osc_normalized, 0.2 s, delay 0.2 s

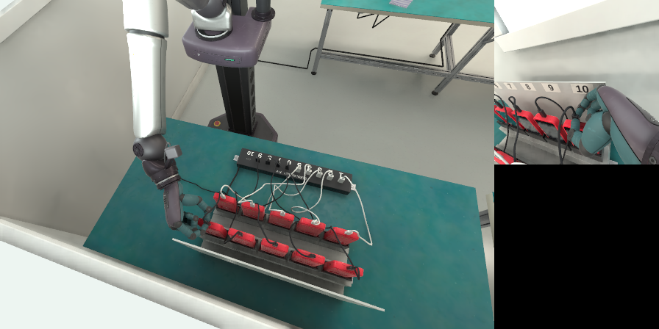R 718 219 195, 4 78 -62, 100 1 7, 0, tips 19 36 106, 19 54 108, 7 45 63, -10 43 55, -22 42 51. Base. Camera 796 372 754, -42 -18 -89, -28 96 -6

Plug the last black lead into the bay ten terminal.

[0.003, -0.001, 0.000, 0.034, 0.003, 0.000, 1.00, 0.000, 0.000, 0.000, 0.000, 0.000, 0.000, 0.000, 0.000, 0.000, 0.000, 0.000, 0.000, 0.000, 0.000, 0.000, 0.000, 0.000, 0.000]
